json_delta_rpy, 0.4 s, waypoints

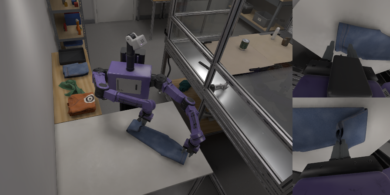R 380 153 87, -4 -10 -99, -35 -93 10, 5. L 586 464 74, -4 -11 -99, -35 -93 12, 44. Base. Camera 1365 154 1329, -71 0 -70, -8 99 7

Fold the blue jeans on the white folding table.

{"right": {"position": {"x": 8.9, "y": 21.4, "z": -49.7}, "rotation": {"roll": -1.1, "pitch": 0.0, "yaw": 0.0}, "grip": 0.00}, "left": {"position": {"x": -0.1, "y": -0.2, "z": 0.0}}}
